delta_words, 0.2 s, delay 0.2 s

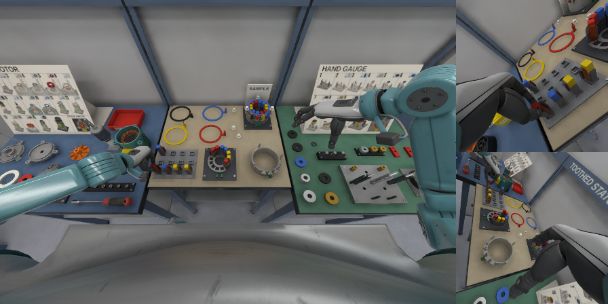R 253 360 279, 0 100 0, -71 0 71, 96, tips 15 -12 123, 21 106 124, 4 106 125. L -297 539 260, 0 100 -1, -1 -1 -100, 2, tips 15 -34 124, 16 -57 126, 7 -44 70. Base. Camera 613, 0 86 51, 100 0 0

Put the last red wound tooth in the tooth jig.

R right 0t500500500i500500500m500500500 L right 19 up 67 cw 19 close 2t501487496i502513496m500500496
